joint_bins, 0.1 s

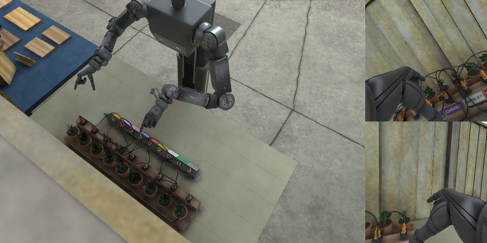R joints 0 46 -15 126 -5 -47 94, 535 -250 237, 66 40 -64, 73 -55 41, 55, tips 13 -6 104, 13 85 105, 5 36 62, -8 34 56, -18 32 50. L joints 16 33 -32 129 -9 -70 58, 525 148 233, 52 -11 -85, -85 -15 -51, 56, tips 12 7 104, 13 -85 105, 5 -37 62, -9 -34 55, -18 -33 50. Torso joints 824. Base. Camera 913 634 1314, -41 -29 -87, -58 82 0

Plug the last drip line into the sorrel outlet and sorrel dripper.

127 128 129 128 128 129 128 173 128 128 128 128 128 128 128 128 128 128 128 128 128 128 128 128 129 129 128 129 128 128 175 128 128 128 128 128 128 128 128 128 128 128 128 128 128 128 128 128 128 128
